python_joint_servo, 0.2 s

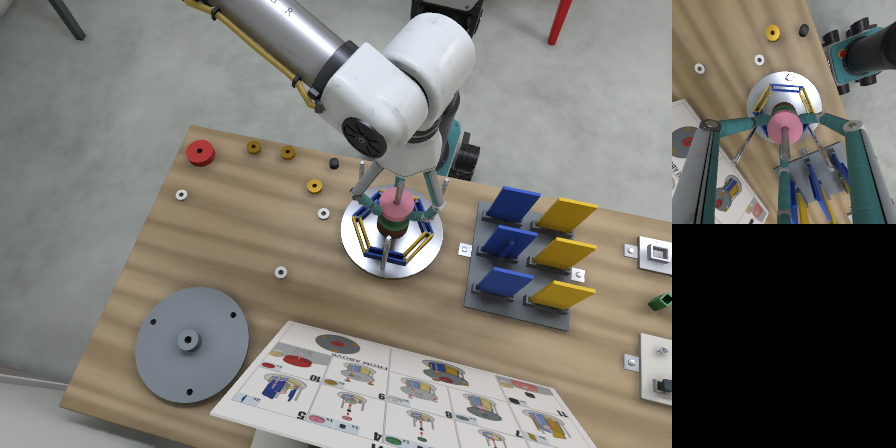R joints 117 19 -114 100 -71 71 124, 460 34 111, 0 0 -100, -64 77 0, 46, tips 0 -29 199, 26 16 200, -25 15 200. Torso joints 290. Camera 782 75 738, -37 -17 -91, -35 94 -3
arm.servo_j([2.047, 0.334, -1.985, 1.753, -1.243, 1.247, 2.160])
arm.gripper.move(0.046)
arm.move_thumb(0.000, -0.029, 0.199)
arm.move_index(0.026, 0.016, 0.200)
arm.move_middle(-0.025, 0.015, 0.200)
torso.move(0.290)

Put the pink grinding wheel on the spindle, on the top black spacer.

arm.servo_j([2.046, 0.335, -1.985, 1.753, -1.244, 1.246, 2.160])
arm.gripper.move(0.031)
arm.move_thumb(0.000, -0.026, 0.198)
arm.move_index(0.020, 0.013, 0.198)
arm.move_middle(-0.019, 0.012, 0.198)
